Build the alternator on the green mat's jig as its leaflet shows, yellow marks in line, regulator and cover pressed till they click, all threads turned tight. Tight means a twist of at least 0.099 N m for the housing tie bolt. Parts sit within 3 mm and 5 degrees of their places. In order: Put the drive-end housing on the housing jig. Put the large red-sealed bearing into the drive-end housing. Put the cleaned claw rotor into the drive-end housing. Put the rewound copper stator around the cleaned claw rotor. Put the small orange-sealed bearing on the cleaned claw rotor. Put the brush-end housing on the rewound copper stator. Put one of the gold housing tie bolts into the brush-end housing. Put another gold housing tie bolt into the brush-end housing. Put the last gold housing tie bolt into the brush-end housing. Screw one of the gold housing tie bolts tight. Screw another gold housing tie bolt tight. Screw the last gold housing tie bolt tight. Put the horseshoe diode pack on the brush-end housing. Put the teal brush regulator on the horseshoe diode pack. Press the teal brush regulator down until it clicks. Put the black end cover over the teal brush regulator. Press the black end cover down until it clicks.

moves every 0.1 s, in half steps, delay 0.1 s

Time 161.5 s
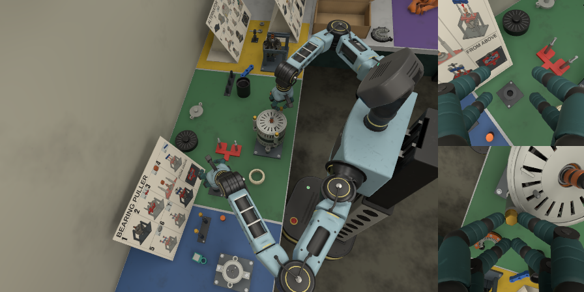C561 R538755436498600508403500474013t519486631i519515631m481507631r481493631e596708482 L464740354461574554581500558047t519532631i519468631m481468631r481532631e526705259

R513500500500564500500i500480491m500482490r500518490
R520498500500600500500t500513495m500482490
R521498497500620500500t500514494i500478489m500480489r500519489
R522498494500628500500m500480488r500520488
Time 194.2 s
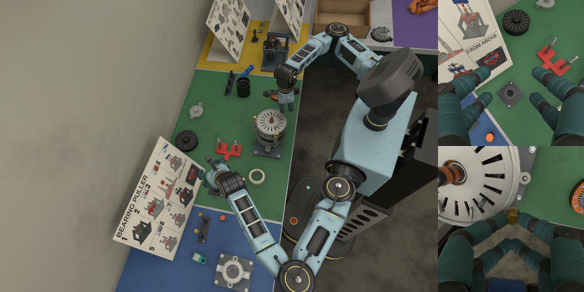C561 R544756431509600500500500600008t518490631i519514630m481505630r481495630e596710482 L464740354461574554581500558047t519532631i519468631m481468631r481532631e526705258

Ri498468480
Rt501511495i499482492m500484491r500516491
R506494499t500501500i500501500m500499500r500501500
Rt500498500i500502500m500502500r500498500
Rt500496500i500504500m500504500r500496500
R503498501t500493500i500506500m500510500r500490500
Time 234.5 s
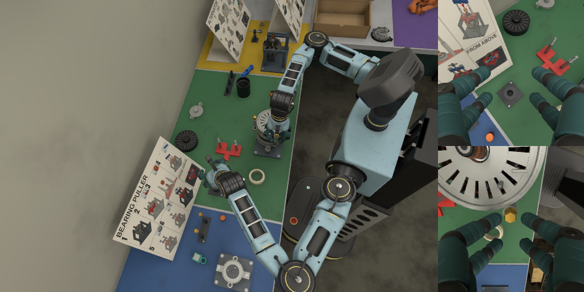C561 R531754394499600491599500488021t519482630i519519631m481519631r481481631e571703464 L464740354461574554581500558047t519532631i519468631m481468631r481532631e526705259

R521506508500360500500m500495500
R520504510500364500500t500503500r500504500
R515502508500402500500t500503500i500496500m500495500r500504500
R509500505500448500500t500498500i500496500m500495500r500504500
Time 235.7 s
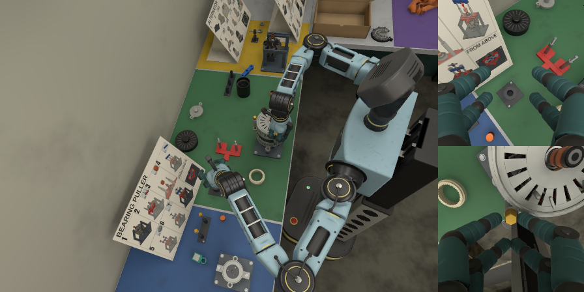C561 R534755396507600494568500573016t519482630i519515631m481506632r481493631e571705464 L464740354461574554581500558047t519532631i519468631m481468631r481532631e526705259

R496502495500560500500t500515494i500476488m500476485r500522486
R495502494500566500500t500509496i500482491m500482489r500518490
R496500495501550502500t500503499i500494498m500494497r500506497
Rt501498501i500502501m500503501r500497501
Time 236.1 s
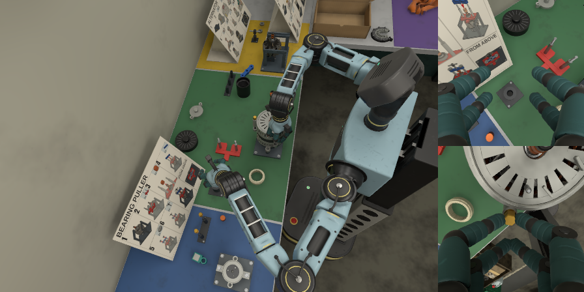C561 R533756395504600493589500546009t518486629i519512630m481505630r481494630e571705464 L464740354461574554581500558047t519532631i519468631m481468631r481532631e526705259

R502498499498510501500t501496501i500504501m500505501r500494501
Rt501495500i500504500m500507500r500493500
Rt500496500m500505500r500495500
Rt499500500m500506500r500494500
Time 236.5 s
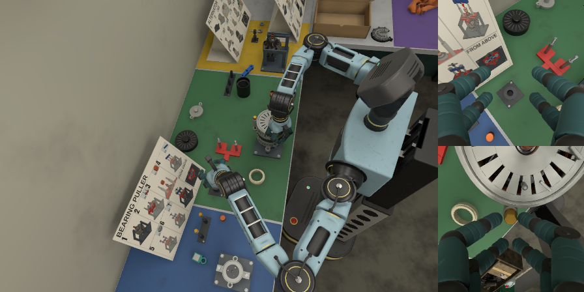C561 R533755395503600492592500539018t519482630i519516631m481510631r481488631e571705464 L464740354461574554581500558047t519532631i519468631m481468631r481532631e526705259

Rt500502501i500501500m500508500r500493500
Rt500501501i500501500
R504498503500486500500i500501500r500497500
R506496504500456500500
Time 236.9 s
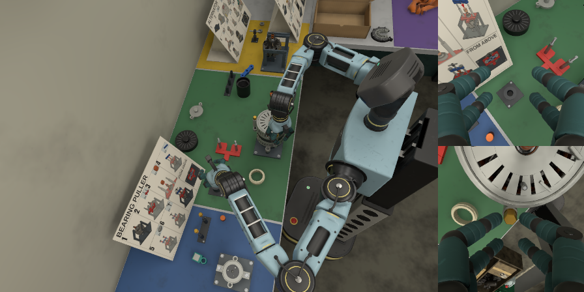C561 R533755395503600492592500540019t519482631i519518631m481518631r481482631e571705464 L464740354461574554581500558047t519532631i519468631m481468631r481532631e526705259

R510496506500430500500t500505500i500496500m500495500r500505500
R512498507500414500500m500495500
R512500507501422502500t500505500i500496500m500495500r500505500
R510500506501450502500t500505500i500496500m500495500r500505500
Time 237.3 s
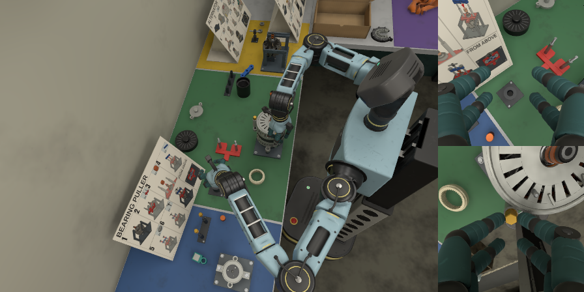C561 R534755396507600494569500573013t519486631i519515631m481515631r481485631e571705464 L464740354461574554581500558047t519532631i519468631m481468631r481532631e526705259

Rt500499500i500501500m500495500r500505500
R504500503500496500500t500499500m500495500r500505500
R503500501m500495500r500505500
Rm500495500r500505500
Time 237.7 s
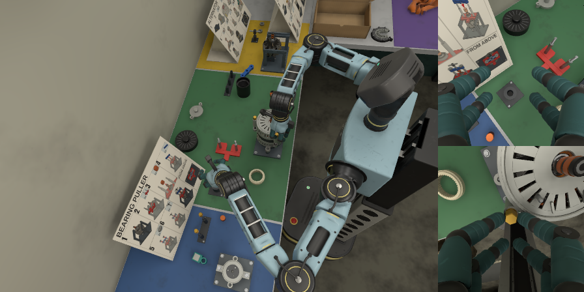C561 R535755396507600495557500582013t519486631i519515631m481509631r481490631e571706464 L464740354461574554581500558047t519532631i519468631m481468631r481532631e526705259

Rm500495500r500505500
R503498501500502500500t500508497i500489496m500490495r500510495
Rt500517493i500476489m500478487r500521487
Rt500523487i500468480m500469477r500530477
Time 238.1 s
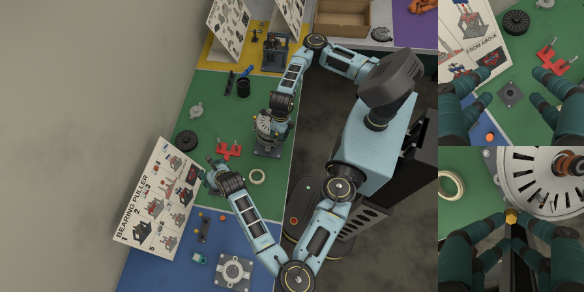C561 R535755396507600495558500582010t519487631i519513630m481506631r481494631e571706464 L464740354461574554581500558047t519532631i519468631m481468631r481532631e526705259

Rt500522488i500469481m500471478r500529479
Rt500522488i500469481m500470478r500529479
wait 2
R498500496500546500500e499492498
R494502492500594500500
R487502491500630500500
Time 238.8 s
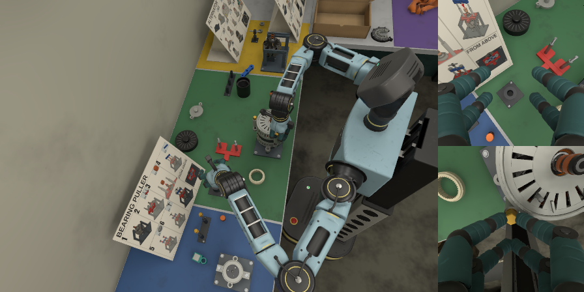C561 R535755396507600494563500578007t519489630i519512630m481505630r481495630e571705464 L464740354461574554581500558047t519532631i519468631m481468631r481532631e526705259

R486502493500634500500
R491502495500596500500
R496502497500550500500
hold
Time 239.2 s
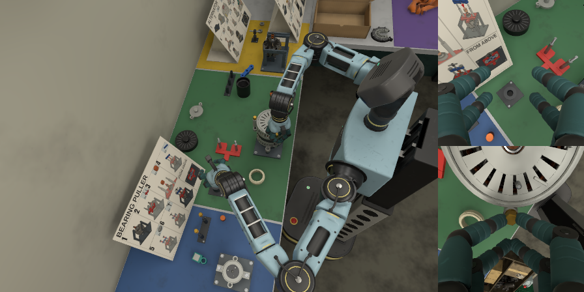C561 R532756394502600492598500517007t517489630i519512630m481505630r481495630e571704464 L464740354461574554581500558047t519532631i519468631m481468631r481532631e526705259

hold
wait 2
Rt501511495i500483492m500484491r500516491
R503500501t500499500i500499500m500501500r500501500
Rt500498500i500502500m500502500r500498500
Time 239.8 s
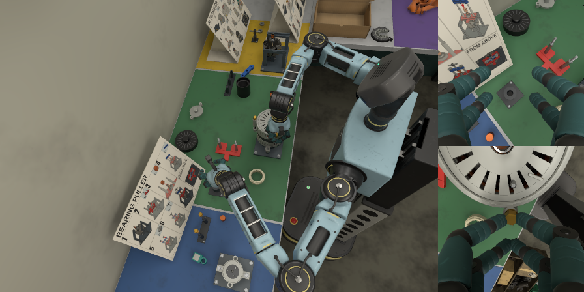C561 R531756394501600492599500510008t517488630i519513630m481505630r481495630e571704464 L464740354461574554581500558047t519532631i519468631m481468631r481532631e526705259

Rt500496500i500504500m500504500r500496500
Rt501494500i500506500m500510500r500490500
Rt501494500i500507500m500510500r500490500
R504498500t501498500i500503500
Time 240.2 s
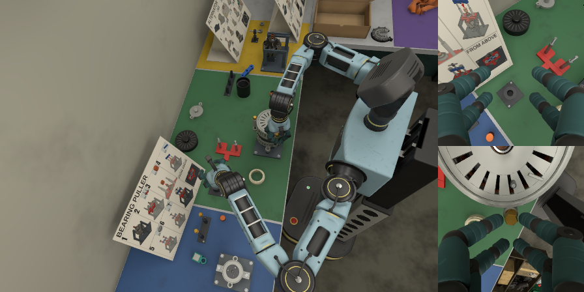C561 R531756394501600492600500510019t517482630i519518630m481512631r481488630e571704464 L464740354461574554581500558047t519532631i519468631m481468631r481532631e526705259

Ri500499500m500504500r500495500
R504496500501486502500t501501501
R507496501501460502500r500499501
R512496503500438500500t500504500i500496500m500496500r500504500
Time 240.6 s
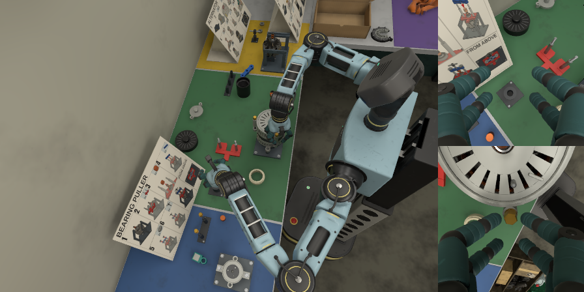C561 R532755394501600492599500514021t518482631i519519630m481518631r481482631e571704464 L464740354461574554581500558047t519532631i519468631m481468631r481532631e526705259

R515500504500426500500t500505500i500497501
R513502505500436500500t500505500i500497501m500496500r500505500
R508502503500460500500t500505500i500496500m500496500r500504500
Rt500501500i500495500m500496500r500504500
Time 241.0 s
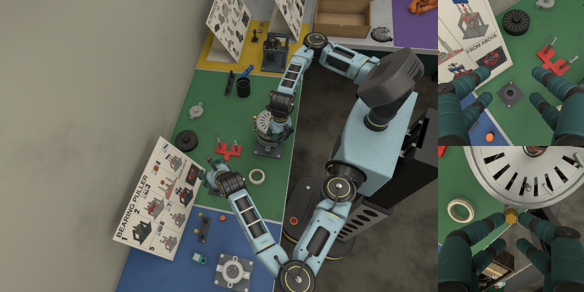C561 R533755395504600493586500551013t518486631i519515631m481514631r481486631e571704464 L464740354461574554581500558047t519532631i519468631m481468631r481532631e526705259

Ri500497500m500496501r500504501
Ri500500499m500496500r500504500
R503500501498502501500i500500499m500495500r500505500
Rm500495500r500505500
